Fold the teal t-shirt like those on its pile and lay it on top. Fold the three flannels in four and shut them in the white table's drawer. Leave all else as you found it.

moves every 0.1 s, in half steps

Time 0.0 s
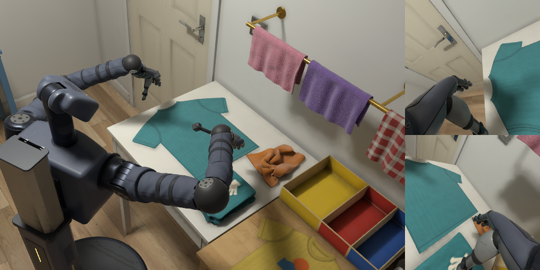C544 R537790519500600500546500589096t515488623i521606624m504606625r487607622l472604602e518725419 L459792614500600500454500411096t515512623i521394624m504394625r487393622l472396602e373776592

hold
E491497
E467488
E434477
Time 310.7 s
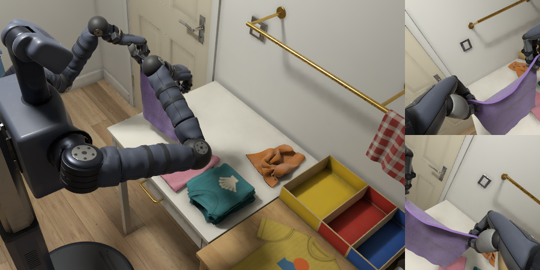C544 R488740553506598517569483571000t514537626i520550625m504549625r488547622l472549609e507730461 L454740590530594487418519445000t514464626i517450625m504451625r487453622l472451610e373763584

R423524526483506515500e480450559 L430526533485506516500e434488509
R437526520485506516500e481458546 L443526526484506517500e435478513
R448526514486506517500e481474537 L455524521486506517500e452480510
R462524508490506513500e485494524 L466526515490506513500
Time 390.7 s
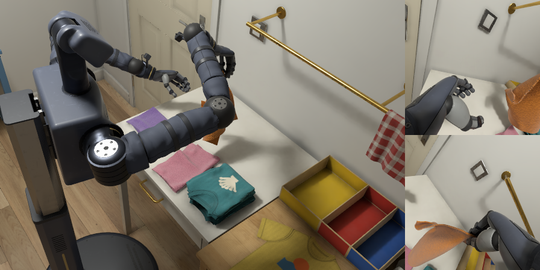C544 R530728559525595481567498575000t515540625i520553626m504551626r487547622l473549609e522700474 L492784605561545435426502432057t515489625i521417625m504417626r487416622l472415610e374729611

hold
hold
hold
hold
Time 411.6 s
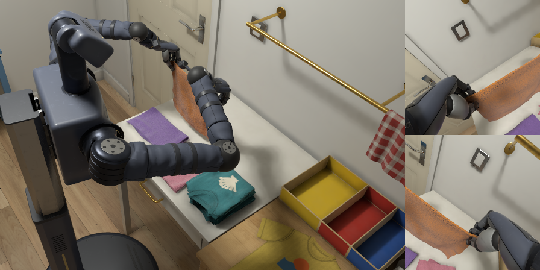C544 R525757558501599514574490567000t514540625i520553626m504551626r487547622l473549609e528728458 L484757609519598491418511444000t517458623i522443625m503448624r487450622l473448609e374721613

R480504508 L475502515
R485504507 L482504512
R489506505 L486506510
R496510502 L493508507
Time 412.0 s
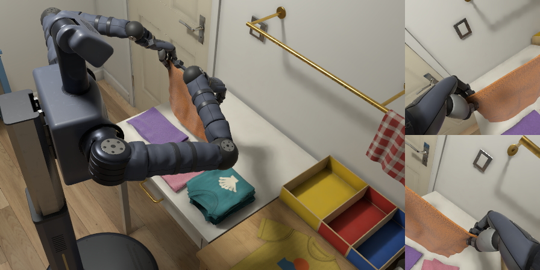C544 R521758560501599514574490567000t515540625i520553626m504551626r487547622l473549609e527729461 L479758611519598491418512445000t517458623i521443625m503448624r487450622l473448609e369712611

R502510501 L498512506
R505514503 L501514506
R505516503 L501516506
R506518502 L503518507
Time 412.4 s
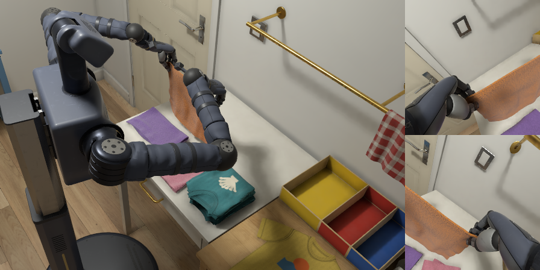C544 R522761561501599514574490567000t515540625i520553626m504551626r487547622l473549609e527731461 L479761612519598491418511445000t517458623i521443625m503448624r487450622l473448609e369712611

R508518503e500502500 L505520506
R511520505 L507522507
R514520507 L509524511
R517522511 L516524516
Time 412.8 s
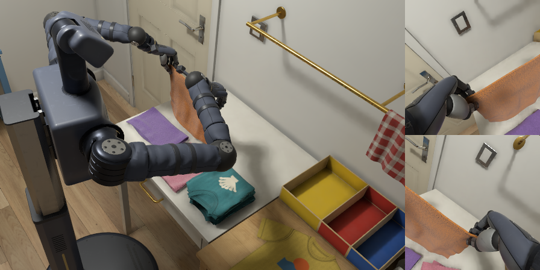C544 R523765563501599514574490567000t515540625i520553626m504551626r487547622l473549609e526732462 L481765614519598491418511445000t517458623i521443625m503448624r487450622l473448609e371716612

R521524515 L520524516
R526526518 L523526520
R528526519 L526526522
R531526519 L526526522
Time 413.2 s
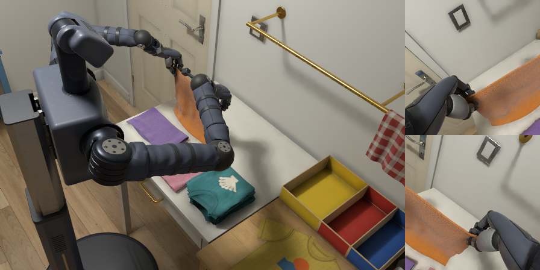C544 R529771567501599513574490567000t515540625i520553626m504551626r487547622l473549609e525734464 L487771618519598491418511445000t517458623i521443625m503448624r487450622l473448609e375726612

R530526520 L526526522
R530526520501500498500 L526526522
R530526520 L527526524
R531526521 L529526525503500499500
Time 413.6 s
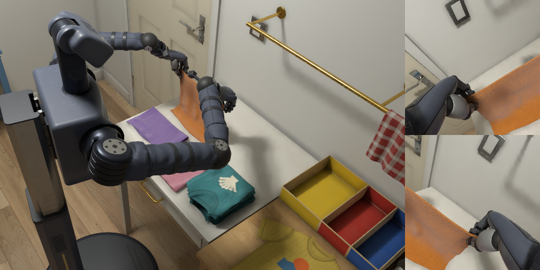C544 R534776572501599514573490567000t515540625i520553626m504551626r487547622l473549609e523736467 L492776622519598491418511445000t517458623i521443625m503448624r487450622l473448609e381734612

R533528523501500498500 L531526526
R535528524e489500519 L531528526
R533526523 L531528526
R533522520502502497500 L529524525501500498500
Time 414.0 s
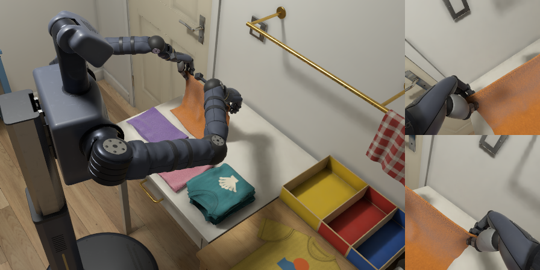C544 R540782577502599514573489567000t515540625i520553626m504551626r487547622l473549609e520737472 L498782628519598492417512445000t517458623i521443625m503448624r487450622l473448609e388741611

R531524519 L526522522
R528522519e488494521 L524520519503498499500
R525520517501500498500e493484522 L524520519504498498500
R526516515502500497500e491490520 L521518519
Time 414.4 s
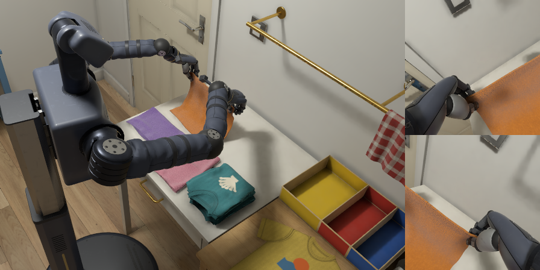C544 R546788582503599515573488567000t515540625i520553626m504551626r487547622l473549609e517736477 L504787633521598493418514445000t517458623i521443625m503448624r487450622l473448609e394746610

R524516514502500497500 L520516516501500498500
R523516513502500497500 L519516515502500497500
R523514513 L519516515
R521512512 L517514514
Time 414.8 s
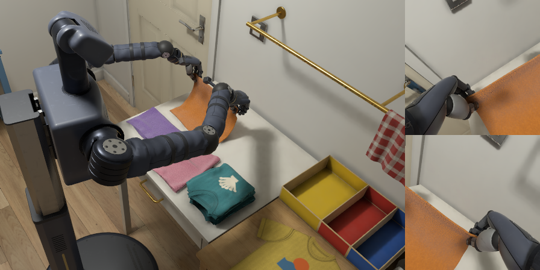C544 R550790585505599516573486567000t515540625i520553626m504551626r487547622l473549609e514736482 L508790636522597494418515445000t517458623i521443625m503448624r487450622l473448609e398749609

R518512510502500497500 L515512513503500499500
R512508503
hold
L500498500
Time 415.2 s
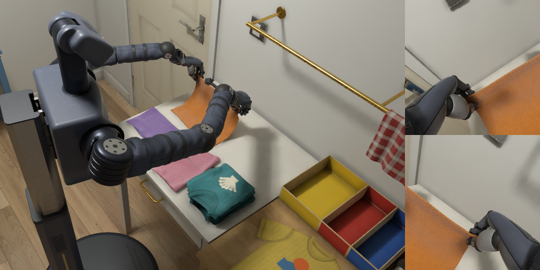C544 R552792587506598517573484567000t515540625i520553626m504551626r487547622l473549609e512737484 L510792637523597495418516445000t517458623i521443625m503448624r487450622l473448609e401750609

hold
hold
R493506488503502495500 L487504494505500493500
R481510478508504488500 L474508485508500488500
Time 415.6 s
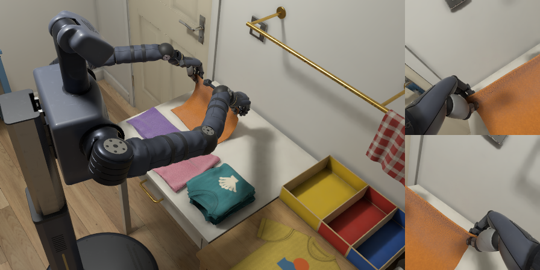C544 R551793586508598519573481566000t515540625i520553626m504551626r487547622l473549609e513737483 L509793637526597497419520445000t517458623i521443625m503448624r487450622l473448609e399750609

R474512470508504484500 L469510479512500486500
R476510471508502484500 L469510479512500486500
R478514475507502486500e512520465 L472514481512500486500
R481516478509504487500e509522470 L475516483511500488500
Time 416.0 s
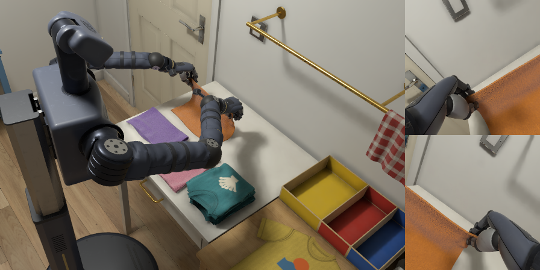C544 R545795581520595525571469563000t515540625i520553626m504551626r487547622l473549609e517743474 L503795632535593505421533448000t517458623i521443626m503448624r487450622l473448609e388752607

R481520478509504487500e503526471 L477518484511502488500
R481520478509502487500 L477518484509502487500
R483520479509500487500 L479520485509500487500
R485522480509502487500 L480522486510500490500
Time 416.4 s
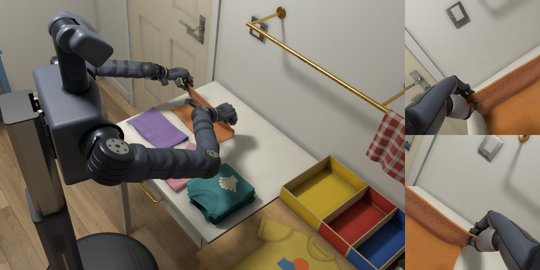C544 R541799578528591531569459560000t515540625i520553626m504551626r487547622l473549609e516749469 L499799630543590510424542451000t517458623i521443626m503448624r487450622l473448609e381757602

R485524483510502490500 L481524489510500490500
R485526483510500490500 L481524489511500488500
R485526483509502487500 L480526486511500488500
R485526483509502487500 L480526486511500488500
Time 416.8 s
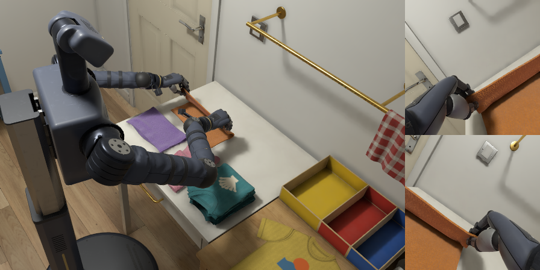C544 R537804575537585538565448555000t515540625i520553626m504551626r487547622l473549609e514756465 L496804627552584517428553455000t517457623i521442626m503448624r487450622l473448609e376765593

R484528482508502488500 L481526489510500490500
R484528482508502488500 L481528489510500490500
R485530483508500488500e489524488 L481528489508500488500
R487530484508500488500e488522489 L481530489508500488500
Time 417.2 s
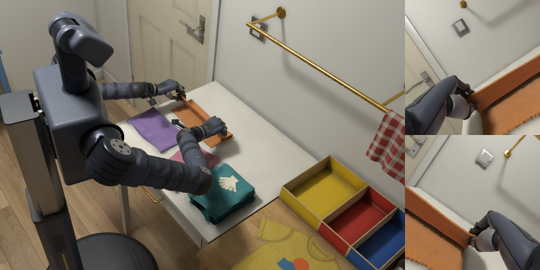C544 R533810572543579543560439552000t515540625i520553626m504551626r487547622l473549609e511762462 L492810624558578522433562459000t517457623i521442626m503448624r487450622l473448609e373774581

R490528483510502490500e484524492 L483528489510500490500
R490526483508502488500e483522493 L485526490510500490500
R492524487507502490500 L486522493506500492500
R495520489 L489520495503498495500
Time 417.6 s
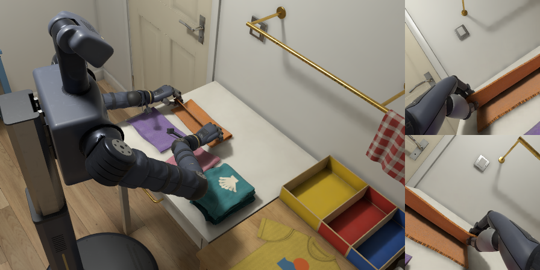C544 R530815569549574547556432548000t515540625i520553626m504551626r487547622l473549609e507766461 L489815622564573525437568463000t517457623i521442626m503448624r487450622l473448609e372781570

R497516491502500497500 L492516497503498495500
R498514492502500497500 L492514497
R502510494 L496508499503500499500
R502504497499502497500
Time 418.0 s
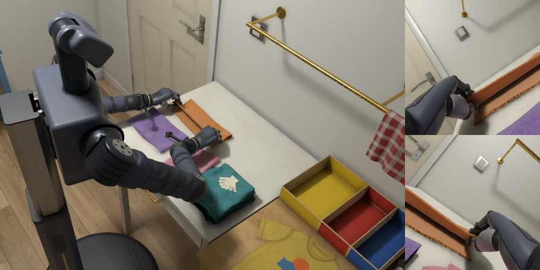C544 R530817569550572548555431547000t515540625i520553626m504551626r487547622l473549609e506768461 L488817621565571527438570464000t517457623i521442626m503448624r487450622l473448609e373784566

hold
hold
R505498496t503527489m500493496 L497498501501500498500t500482492i499513495
R505498496501500498500t502516493i500491497m500500498r500506501l498506501 L496496499503500495500t499491496i499507497m501498500r500494500l499494501
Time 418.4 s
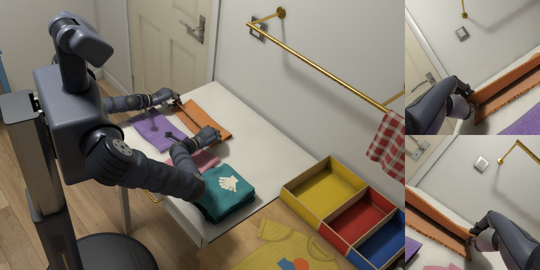C544 R529817569551572548555430546000t515540626i520553626m504551626r487547622l473549609e505768461 L488817621566570527439571465000t517457623i522442626m503448624r487450622l473448609e373784565

R503496495t501496498i501507500m500512500r499517501l498517501 L496496499503498495500t498509500i499494499m501488501r500489500l498488501
Rt500482499i500515499m500516500r500523500l500523500 L498496499503498495500t498521501i499486499m501485500r500480500l499480500
R502498497501500498500t500479499i500518499m500520500r501515500l501517499 L498496499503500495500t498524502i500485500m500485500r500486500l501484499
R500496500t500484500i500515499m500512500r501509499 L498496496503500495500t499515501i500490500m500489500r500490500l501490499
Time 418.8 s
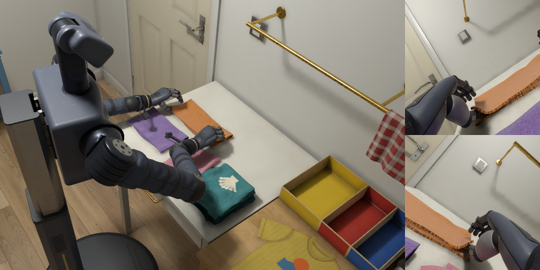C544 R530817568551571549554429546032t515523624i521570626m504570625r487569622l472572609e506769460 L488816621568567530442574466033t515477624i521428625m504431625r487431622l472428609e373785562

R498496499501500498500t500494500i500507499r500505499l501505499 L498496496503500495500i500497500r500494500l501495500
R498496499i500501500 L499496497505500496500t500501500
R497498498501500498500 L498496499l500499500
R498498499 L499498497502500497500
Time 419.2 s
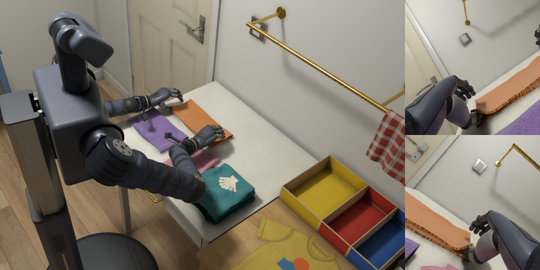C544 R529816568552570549553429545038t515520624i521573626m504573625r487573621l473576609e506769460 L488815621569565531443576468038t515480624i521427625m504427625r487426622l472425610e374786559

R498498499
L500498500501500498500
L500498500
hold
R501500498 L497500501
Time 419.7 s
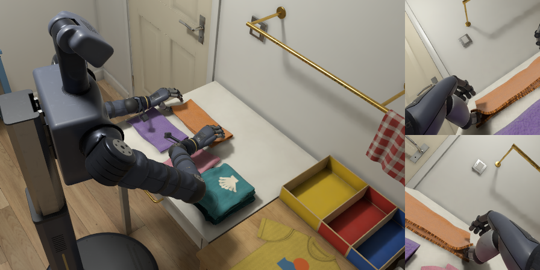C544 R529816568552570549553428545038t515520624i521573626m504573625r487573621l473576609e506769460 L488815621570564532444577469038t515480624i521427625m504427625r487426622l472425609e374787558

R508500491 L492500509
R515498481 L486498517
R517498478501502498500 L484500520
R514498480e513494485 L483500518
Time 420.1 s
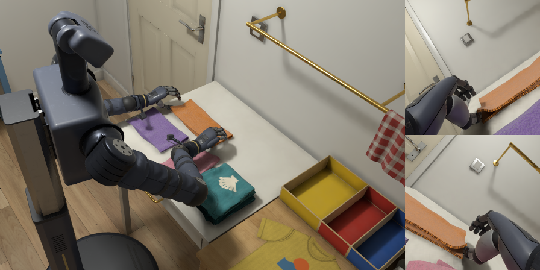C544 R532815564553569549553428545038t515520624i521573626m504573625r487573621l473576609e507768457 L485815624570564532444577469038t515480624i521427625m504427625r487426622l472425609e373786560

R512500482e513492485 L484500516
R511498483 L485500514
R508498484 L485500511
R506494485 L487498508
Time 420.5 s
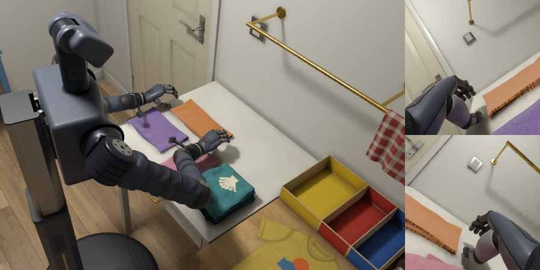C544 R534815561553569549553428545038t515520624i521573626m504573625r487573621l473576609e509767453 L482815627570564532444577469038t515480624i521427625m504427625r487426622l472425609e371784562

R503484485 L488488507
R502474487 L488476504
R497454486 L486460500
R494436484e526476476 L484446499
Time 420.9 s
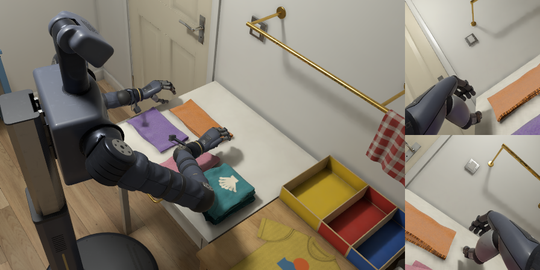C544 R534807557553569549553428545038t515520624i521573626m504573625r487573621l473576609e512766449 L478809627570564532444577469038t515480624i521427625m504427625r487426622l472425609e367782563

R491424484e529470476 L485432494
R490426486e526472479 L486430493
R494452491 L492456494
L497486498
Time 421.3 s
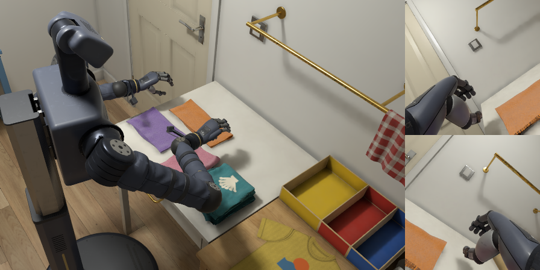C544 R532795555553569549553428545038t515520624i521573626m504573625r487573621l473576609e517760445 L476798626570564532444577469038t515480624i521427625m504426625r487426622l472425609e359776567

hold
R502500501 L502500501500502500500
hold
L500500500500500500500
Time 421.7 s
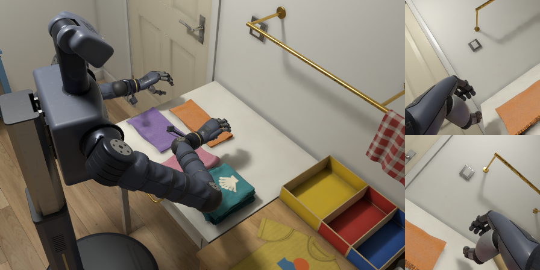C544 R533795555553569549553428545038t515520624i521573626m504573625r487573621l473576609e517760445 L476797626570564531444577469038t515480624i521427625m504426625r487426622l472425609e359776568

B499500501
B493500505
B481500513
B467499523
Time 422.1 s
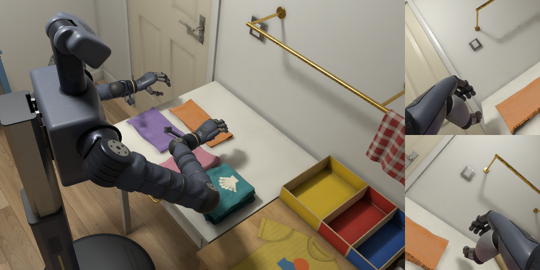C544 R528796555552570549553428545038t515520624i521573626m504573625r487573621l473576609e514760444 L470798625569564532444576468038t515480624i521427625m504426625r487426622l472425609e356776565

L489494495 B455498534
R488494499 L488494496 B446498539
B440497541
B439497543
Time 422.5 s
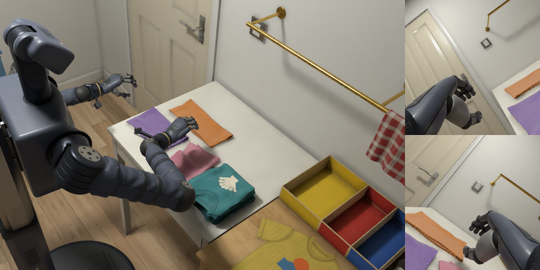C544 R496795556546569555547428551038t515520624i521573626m504573625r487573621l473576609e497760444 L431798619566564540448577462038t515480624i521427625m504426625r487426622l472425609e327776549

B441497540
B447497535
R503500500 B455498529
B467498520
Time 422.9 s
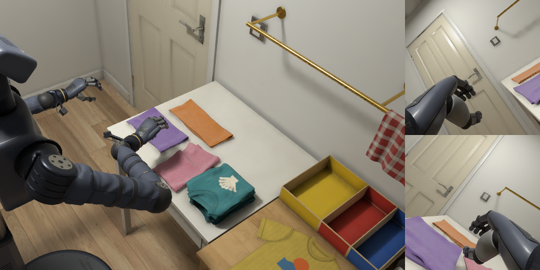C544 R468794553541569560542428555038t515520624i521573626m504573625r487573621l473576609e480760443 L397797610562564546452577458038t515480624i521427625m504426625r487426622l472425609e299776528

B480499511
R508504500 L508504503
hold
hold
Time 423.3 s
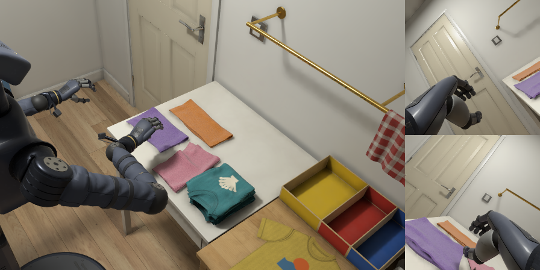C544 R466795553540569560541428556038t515520624i521573626m504573625r487573621l473576609e476760442 L394798609561564547453577457038t515480624i521427625m504426625r487426622l472425609e294776524

hold
hold
hold
hold
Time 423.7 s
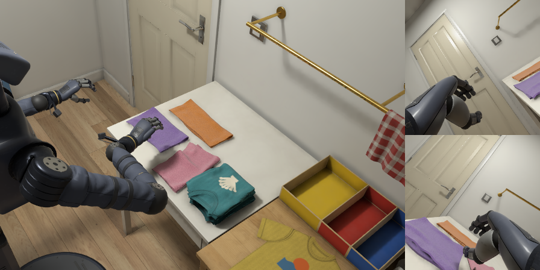C544 R465795552540569560541428556038t515520624i521573626m504573625r487573621l473576609e477760442 L394797608561564547453577457038t515480624i521427625m504426625r487426622l472425609e294776524

hold
hold
hold
R483502464503506497500t500502500i500498500m500499500r500497500l500497500 B500500500
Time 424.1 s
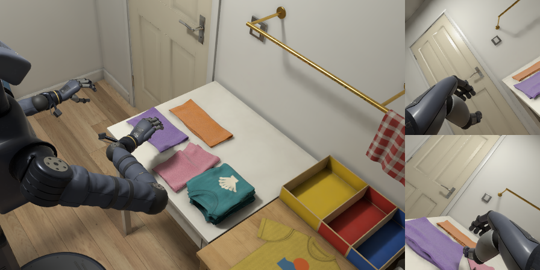C544 R465795552541569560541428555038t515520624i521573626m504573626r487573621l473576609e477760442 L394798609561564547453577457038t515480624i521427625m504426625r487426622l472425609e294776524

R470506428506512492500t500507499i500495499m500498499
R463508415508514490500t500503500i500498500m500497500e488530460
R466510418509514492500t500506499i500497499e486528467
R468516426507514493500t500499500i500501500e482530471
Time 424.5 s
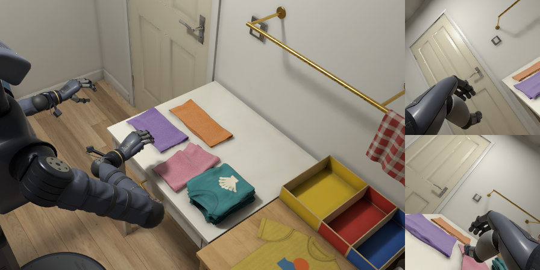C544 R458797534550563559542422547028t515526624i521569625m504570625r487570621l473573609e474766434 L394798608561564547453577457038t515480624i521427625m504426625r487426622l472425609e294776524

R471520432506516492500e477532472
R475522436508516490500e474532477
R480524442508514490500t500499501
R484524452508514490500
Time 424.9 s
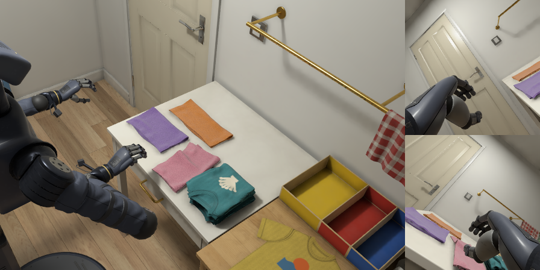C544 R454801521561556556541417538032t515524624i521570625m504570625r487570621l473573609e469773428 L394798608561564547453577457038t515480624i521427625m504426625r487426622l472425609e294776524

R488526460506514492500
R493532466505508493500
R497536470503504494500
R500542470504502496500
